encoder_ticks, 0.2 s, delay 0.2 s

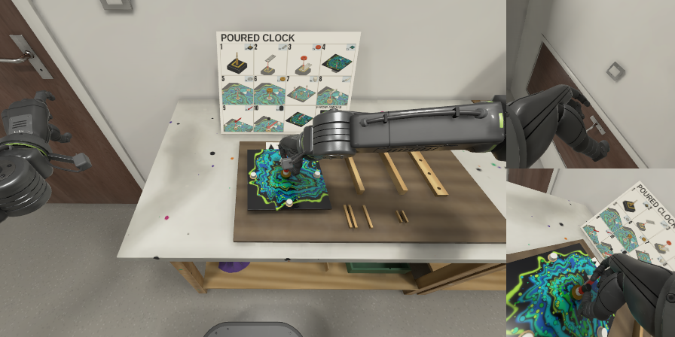R joints 103 43 -112 122 54 -58 73, 488 -87 79, 0 0 -100, 94 35 0, 12, tips 14 22 91, 14 57 92, 6 37 62, -8 34 56, -18 33 50. L joints 113 95 -124 135 -15 -61 99, 506 406 216, 77 28 -57, -54 -20 -82, 45, tips 13 0 102, 13 -79 103, 5 -37 62, -8 -34 55, -18 -33 51. Torso joints 682. Base. Head 0 50. Camera 130 1 498, 64 0 -77, 0 -100 0
3218,2538,776,3439,2668,1390,2873,12,14,22,91,14,57,92,6,37,62,-8,34,56,-18,33,50,3330,3126,640,3582,1873,1350,3173,45,13,0,102,13,-79,103,5,-37,62,-8,-34,55,-18,-33,51,682,0,0,2048,2048,2617

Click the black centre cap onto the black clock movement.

3204,2538,772,3438,2650,1394,2880,12,14,22,91,14,57,92,6,37,62,-9,34,56,-18,33,50,3330,3126,640,3582,1873,1350,3173,45,13,-1,102,13,-79,103,5,-36,63,-8,-34,56,-18,-33,50,682,0,0,2048,2048,2616
